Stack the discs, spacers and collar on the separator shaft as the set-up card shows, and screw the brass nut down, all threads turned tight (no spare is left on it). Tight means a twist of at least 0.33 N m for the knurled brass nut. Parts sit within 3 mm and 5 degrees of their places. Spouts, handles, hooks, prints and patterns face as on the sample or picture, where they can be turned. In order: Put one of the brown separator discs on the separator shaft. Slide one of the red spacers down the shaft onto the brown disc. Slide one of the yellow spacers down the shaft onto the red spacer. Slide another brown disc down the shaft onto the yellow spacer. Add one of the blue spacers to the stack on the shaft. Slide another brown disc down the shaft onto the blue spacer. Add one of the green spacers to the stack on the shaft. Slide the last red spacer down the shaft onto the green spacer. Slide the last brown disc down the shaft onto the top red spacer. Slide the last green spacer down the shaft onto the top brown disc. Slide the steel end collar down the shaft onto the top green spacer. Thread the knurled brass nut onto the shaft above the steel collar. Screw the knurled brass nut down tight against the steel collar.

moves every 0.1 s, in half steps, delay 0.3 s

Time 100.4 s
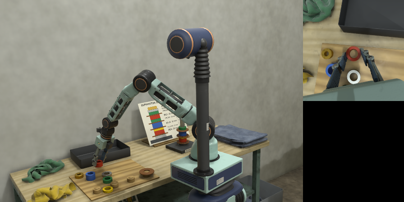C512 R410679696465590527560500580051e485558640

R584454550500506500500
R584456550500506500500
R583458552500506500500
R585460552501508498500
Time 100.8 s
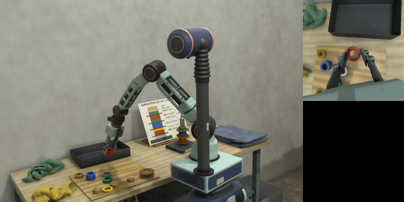C512 R426666707466590528564500577051e498546643

R588460551499508498500
R586460550499506498500
R585462552500506500500
R585464554500506500500
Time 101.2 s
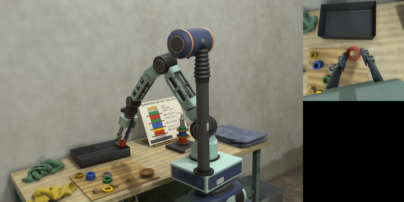C512 R445657718468590530568500574051e511539647

R587464553500506500500
R587464553501506498500e537490502
R587466553501506498500e531492500
R587466553500506500500e530494504
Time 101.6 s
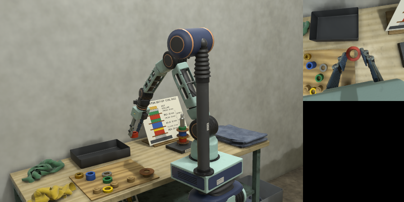C512 R464648730469590531571500571051e523534649

R589466555500506500500
R587466555500508500500
R585468552501508498500
R587468553501506498500
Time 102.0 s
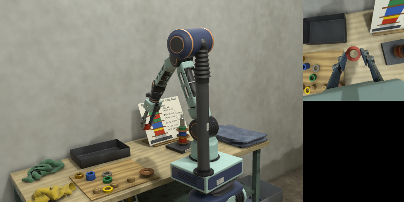C512 R483641742470590532574500568051e531532650

R591468554500506500500
R590470556500506500500
R587474555500506500500
R589478555501508498500
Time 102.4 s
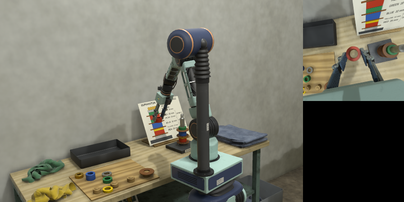C512 R502633754472590533577500564051e536532653

R590482558502508501500
R590484558502508501500
R585492554500506500500
R566502545501506498500
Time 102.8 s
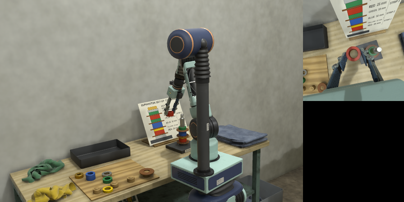C512 R521628766474590535580500560051e540533659

R545508531502506499500
R523506515
hold
hold
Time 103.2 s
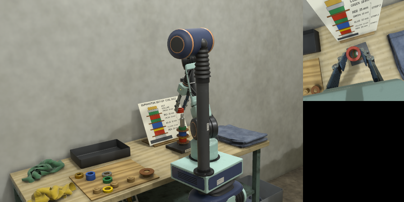C512 R538627777476590535583500556051e544538668

hold
R502512501
R502526501
R502532501
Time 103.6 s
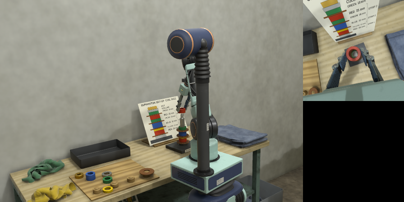C512 R539627778476590537583499556051e545539670

R502532499
R501532498
R500532500
R500540500
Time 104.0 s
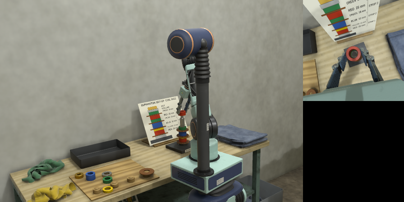C512 R540633779476590537583500556051e545539671

R500548500
R498558499
R498558499
R498546499
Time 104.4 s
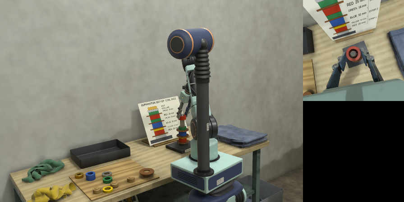C512 R540641779476590537583499555051e545541673

R498526499
R498510499
hold
hold
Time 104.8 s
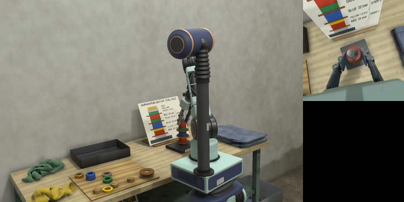C512 R540652778476590537583499555051e546544678

R498502499498500499514
hold
hold
R502500501
hold
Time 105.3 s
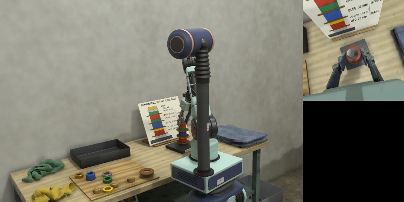C512 R540652778476590537583499555052e546544678

hold
R502488492500498500530
R506470477498494499500e498482479
R506464450496488499500
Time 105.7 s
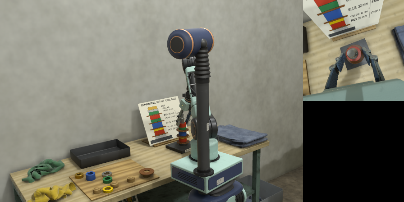C512 R540653778476590536583500555065e546545678

R497478418497480497500
R486496399495476496500
R473508395495476496500
R459518400495476496500
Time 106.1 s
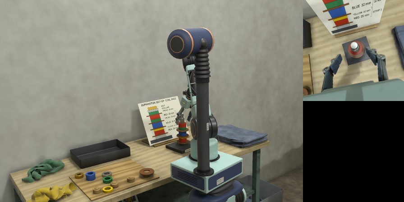C512 R541647771475591533579500561095e546541674

R447522405493476496500
R442524409495478496500
R437526410495476496500
R439526413495476496500
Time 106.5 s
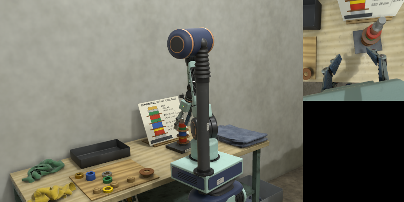C512 R534649748472592526567499574095e548533661

R436528414495478496500
R438528415497478495500
R439528413497478495500
R439530413497478497500
